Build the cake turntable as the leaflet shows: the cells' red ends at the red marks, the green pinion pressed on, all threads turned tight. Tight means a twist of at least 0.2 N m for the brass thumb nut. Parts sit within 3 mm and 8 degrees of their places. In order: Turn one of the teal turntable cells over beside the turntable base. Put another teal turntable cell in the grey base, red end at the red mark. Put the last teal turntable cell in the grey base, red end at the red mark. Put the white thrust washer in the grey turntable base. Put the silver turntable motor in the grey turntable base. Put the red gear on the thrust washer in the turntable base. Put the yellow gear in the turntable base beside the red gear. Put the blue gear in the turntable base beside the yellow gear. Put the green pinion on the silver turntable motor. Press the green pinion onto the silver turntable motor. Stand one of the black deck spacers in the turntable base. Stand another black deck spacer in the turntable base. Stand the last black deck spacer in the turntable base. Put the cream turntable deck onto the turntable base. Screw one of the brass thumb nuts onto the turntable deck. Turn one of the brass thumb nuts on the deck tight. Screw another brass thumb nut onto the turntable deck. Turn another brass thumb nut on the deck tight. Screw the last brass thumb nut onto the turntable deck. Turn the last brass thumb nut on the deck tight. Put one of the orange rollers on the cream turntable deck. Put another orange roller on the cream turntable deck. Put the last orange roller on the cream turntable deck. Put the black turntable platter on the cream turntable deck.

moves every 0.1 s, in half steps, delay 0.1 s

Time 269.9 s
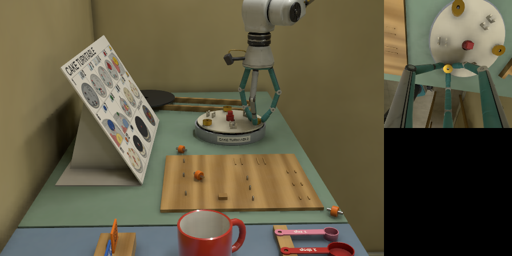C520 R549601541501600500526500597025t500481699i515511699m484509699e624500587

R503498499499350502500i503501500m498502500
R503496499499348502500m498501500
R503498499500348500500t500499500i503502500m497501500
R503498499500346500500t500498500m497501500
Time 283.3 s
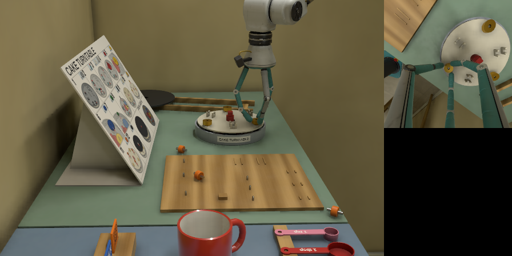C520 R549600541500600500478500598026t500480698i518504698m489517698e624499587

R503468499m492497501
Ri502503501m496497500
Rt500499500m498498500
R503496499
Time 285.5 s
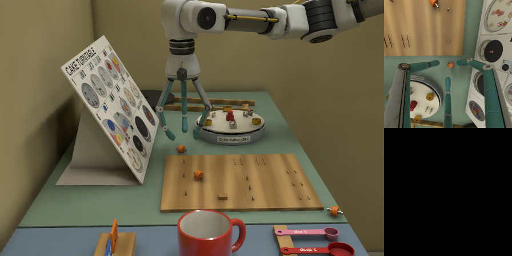C520 R500601514501600500414501551053t500467699i529516699m471516699e587535542

hold
hold
hold
R507510500499498502500t500502500i498499500m502499500
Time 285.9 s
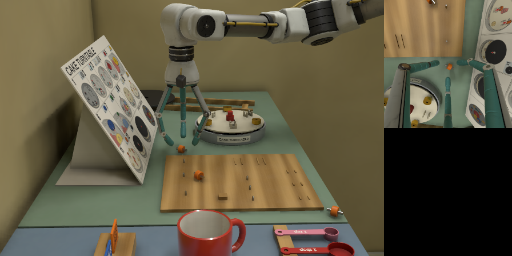C520 R499604514500600501414500551053t500467699i529516699m471516699e587536542

R507522500497496501500t500508500i493496500m507496500
R509532501t500511500i490495500m510494500
R506530501500498500500t500511500i490495500m510494500
R506522499t500501500i499500500m501500500
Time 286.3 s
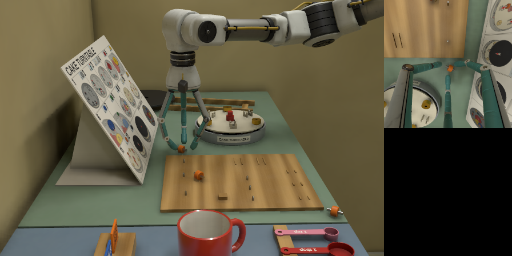C520 R500608514500600499413500549034t500477699i521512699m479512699e588537542

Rt500504499i494496499m505497499
Rt500502500i499499500m501499500
Rt500504501i497498501m503498501
Rt500499501i500500501m499501501
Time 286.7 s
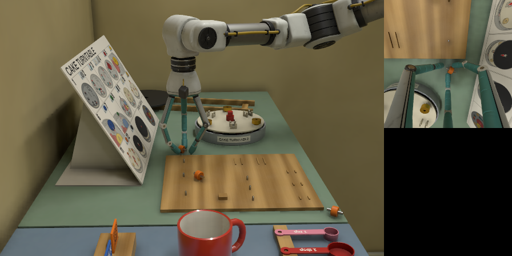C520 R500611514500600500413500549025t500481699i516509699m483509699e589538542

Rt500504498i493496498m506497498
Rt500502500i498499500m502499500
Rt500503499i496498499m504498499
Rt500506499i491496497m509496497
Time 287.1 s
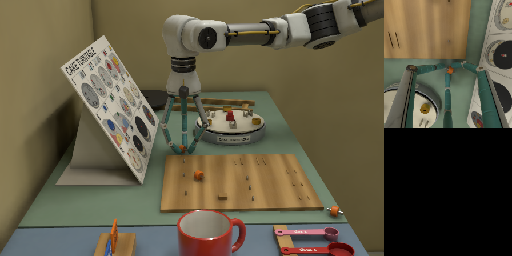C520 R500611514500600500413500549021t500484699i515508699m484508699e589538542

Rt500499500i499500500m502500500
Ri500501500
Rt500496502i500502501
Rt500499501
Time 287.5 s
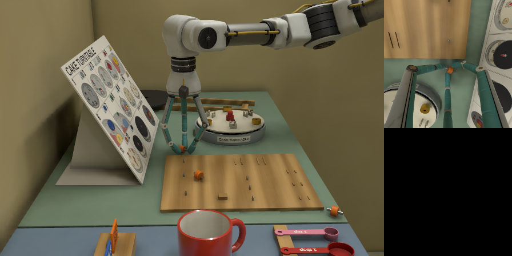C520 R500610514500600500413500549021t500484699i515508700m484508700e589538542

Rm502500500
Ri498500499m502500500
R504496498
Ri497500499m503500500
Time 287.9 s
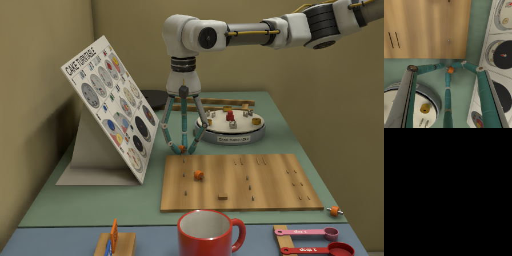C520 R500610514500600500413500549022t500483700i515509700m485509700e589538542

hold
R503496499m503499499
hold
Rm503499499
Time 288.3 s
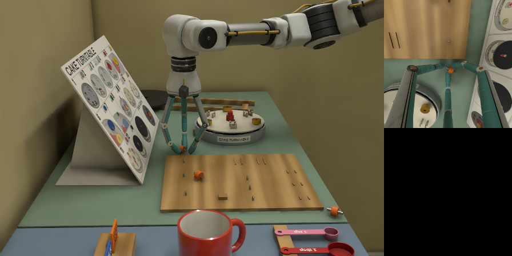C520 R500610514500600500413500549022t500483700i515509700m485509700e589538542

Ri497499499
Ri496499499
R504488498m503499499
R503474499
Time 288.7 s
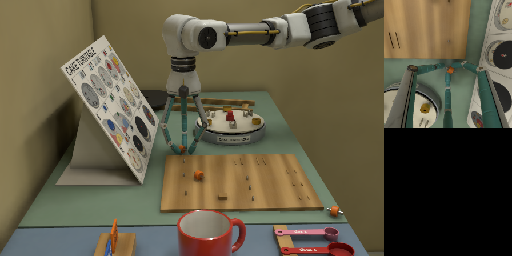C520 R500610514500600500413500549021t500483700i515509700m485508700e589538542

R507450504m504499499e495476511
R510424514
R522416537i496499499
R535424566
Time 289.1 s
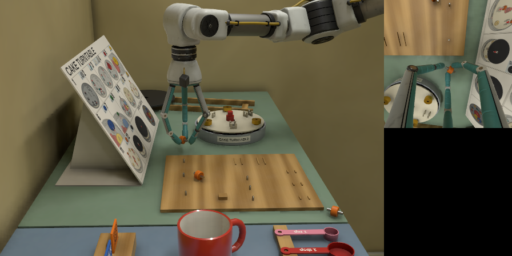C520 R501602515500600500413500549021t500483700i515509700m485508700e589535544

R548446593i495499499m504500498
R556468607
R559484614
R558494616
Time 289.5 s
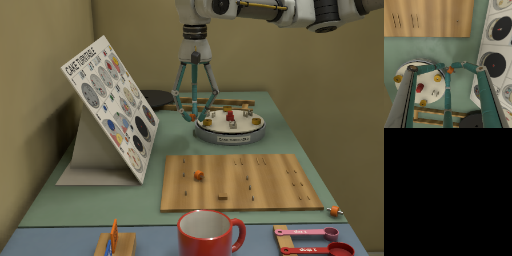C520 R508594530499600500413499549021t500483700i515508700m485508699e595530557

R557496613498498499500m505500499
R557496610
R548502593
R535512566
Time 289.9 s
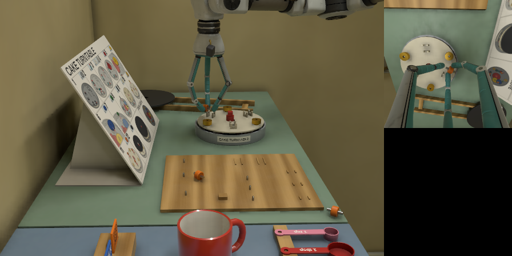C520 R517594550500600499413500548021t500483700i515508700m485509699e606524572

R523518535i495499499
R510514514
Rm505499500
hold
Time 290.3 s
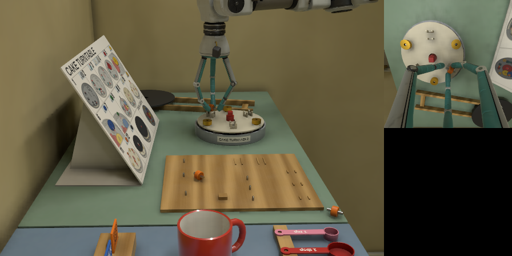C520 R520596556500600499412500548021t500483700i514508700m485509699e611520577

hold
Rm506499499
hold
R503502499502506501500i495499498m506499498
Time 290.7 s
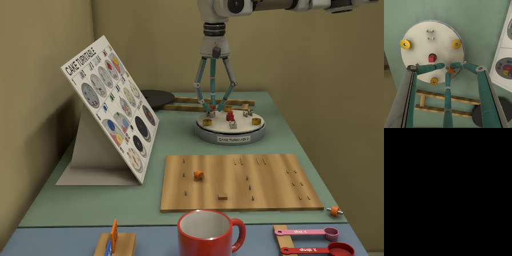C520 R520597556500600499412500548021t500483700i515508700m485508700e611520577

R502510501502510501500
R502516501
R502516501500506500500
Ri494499499
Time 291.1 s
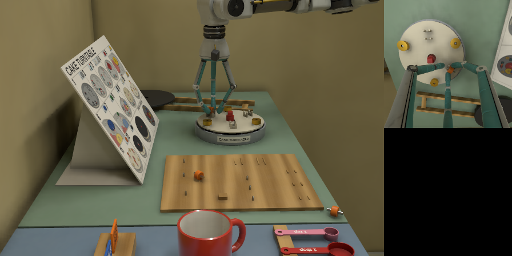C520 R520599557500600500415500552021t500483700i515508699m486508700e611521576

R503502499
hold
Ri493499498m505499498
hold
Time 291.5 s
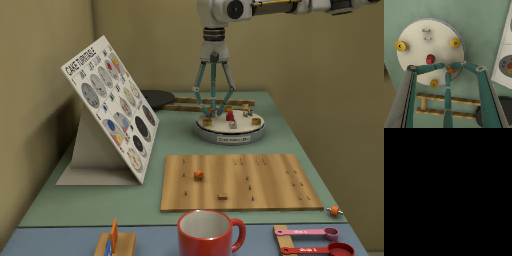C520 R520600557500600500415500553021t500483700i515508700m486508700e611522576

hold
Rm506499498
hold
Rt500499500i494500498m505500498
R503498499t500494500i499502499m500502499
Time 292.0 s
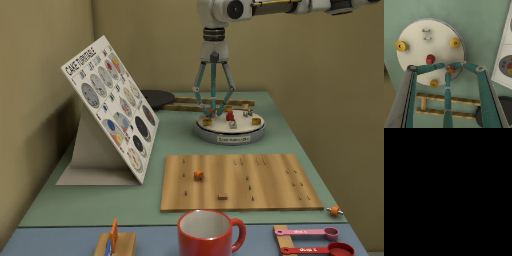C520 R520600557500600500415500553021t500483700i514508700m486508699e611522576

R503500499i500503499m499503499
Ri501503499m499503499
Ri502503499m499502499
R504490498i502502500m498502500
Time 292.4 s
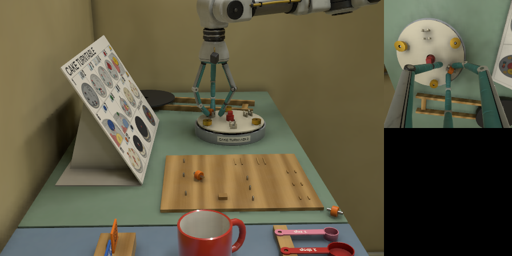C520 R520600557500600500415500553028t500477700i515510699m484511698e611522576

R504480498i503501501m497500501
R504470498i503499501
R503466499i502499501
R503470499
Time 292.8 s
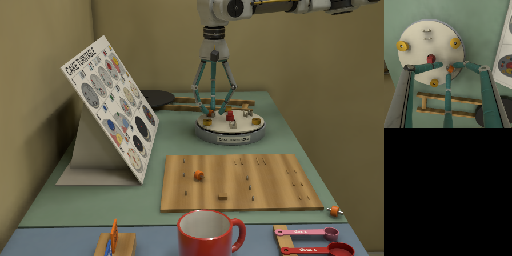C520 R520598557500600500415500553032t500477700i518512699m481512699e611521576

hold
hold
hold
R502490482t500499500i501500500m499500501
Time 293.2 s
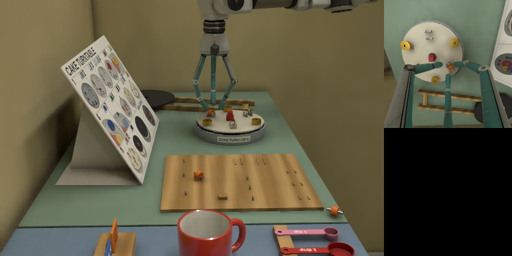C520 R520595557500600500415500553032t500477700i519511700m481512699e611520577

R498482461t500494500i506503500m494503501
R492482425500504500500t500490500i509505500m491505500e472520473
R488488394500506500500
R485496371500512500500
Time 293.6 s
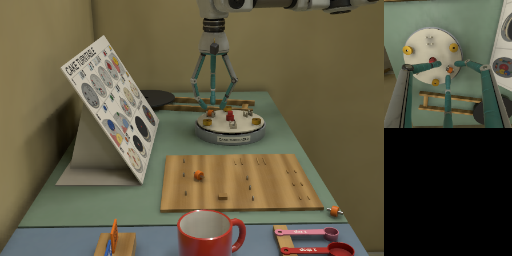C520 R520593552500600500415500553044t500471700i525514700m475514700e610521575

R486496362500516500500
R486496360500518500500
R487496358500520500500
R487496358500520500500
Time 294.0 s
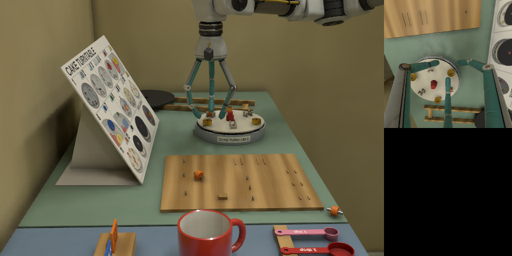C520 R517593530500600500420500560053t500467700i528516700m471517699e602528566

R486496360500520500500
R486496360500518500500
R486496360500518500500
R486498360500518500500e452518402
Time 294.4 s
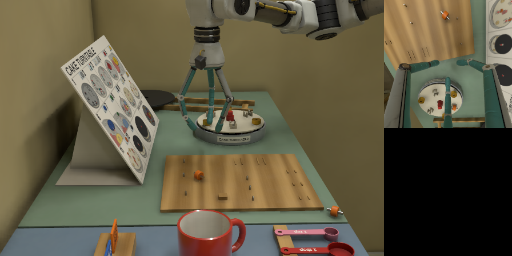C520 R514593506500600500427500569053t500467700i528516700m471517699e593535551

R486500362500516500500
R487512369499512502500
R488528382
R492544418501504503500
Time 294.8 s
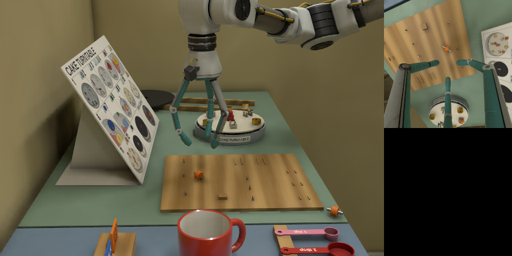C520 R511593482501600500434501575053t500467700i528516700m471517699e585538534

R498550454
R501538484
hold
R503502499
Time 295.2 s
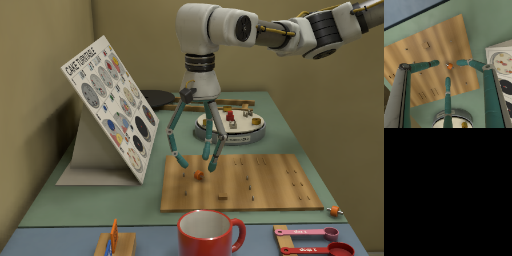C520 R509601472500600500436500577053t500467700i528516700m471517699e583542525

hold
hold
R504510500500502500500t500507500i495497500m505497500
R507522500500504500500t500512500i490494500m509495500
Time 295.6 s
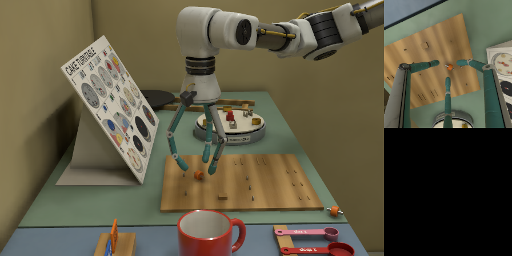C520 R509602472500600500436500577053t500467700i528516700m471517699e583542525

R507532500t500513500i489494500m510494500
R506530499500504500500t500506500i491495500m510494500
R504520500t500505500m504498500
Rm504498500
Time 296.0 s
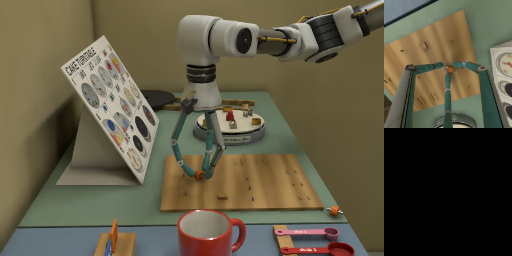C520 R510607472500600500437500578027t500481700i517510700m482510699e584544525

R503500499t500506498i495497498m504498498
Rt500501500i499499500m502499500
Ri499500500
hold
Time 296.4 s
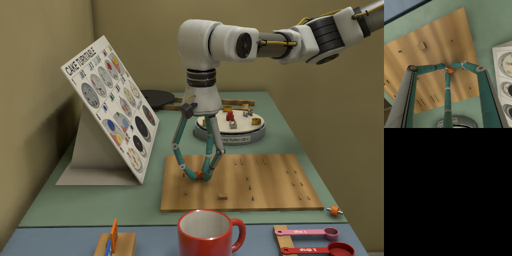C520 R510608472500600500438500578019t500485699i515507699m485508699e585545525

hold
Ri498500500m502500500
R503494499
R503482499m503500500
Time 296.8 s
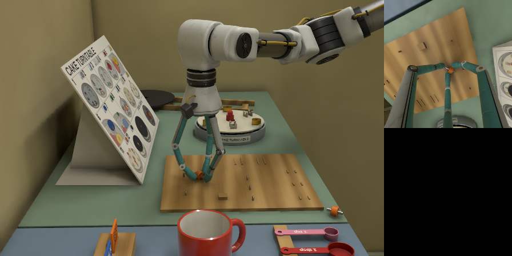C520 R510608472500600500438500578021t500484700i515508700m485508700e585545525

R503462502i498501500
R510436518m503499500e496474526
R518420539i497500499
R530428573500508500500
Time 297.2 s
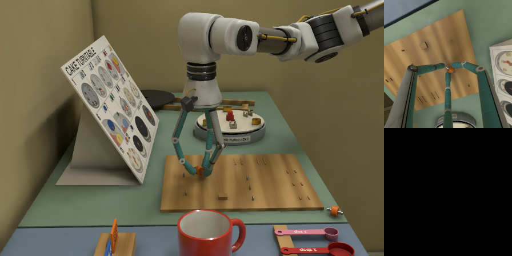C520 R510604473500600500438500578021t500484700i515509700m485509700e584543526

R541448601498518499500m503499499
R547472618498532499500i497500499
R549486626500542500500
R552494626501550498500
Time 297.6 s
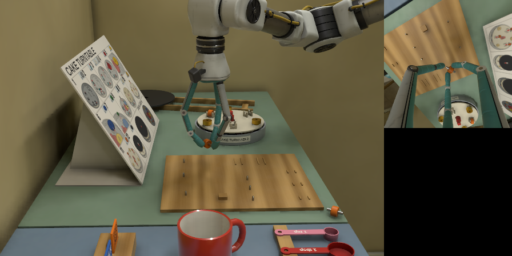C520 R515594487499600499445500583021t500484700i515509700m485508700e589540541

R552496626501554498500i496499499m503500499
R550496625501554498500m503500498
R550496625501552498500e569456601
R549496622500546500500e569444597
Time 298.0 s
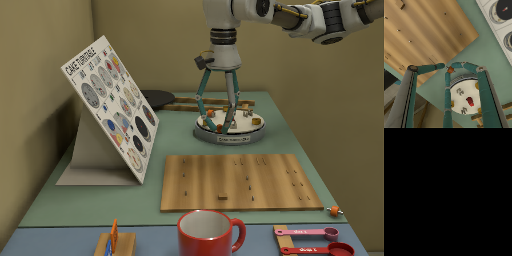C520 R524593509499600500472500596021t500484700i515509700m485508700e600538559

R548498617500538500500m504500499
R536508590500524500500
R525518558
R512516526
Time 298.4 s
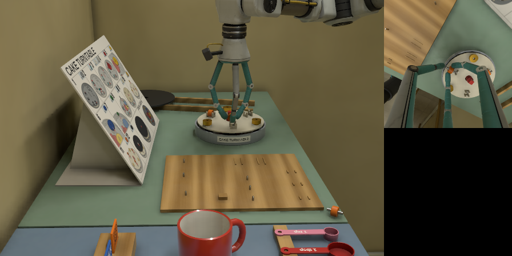C520 R531594529499600500496500600021t500484700i515509700m485508699e612528575

R506508509
hold
R504498500i496499499
hold
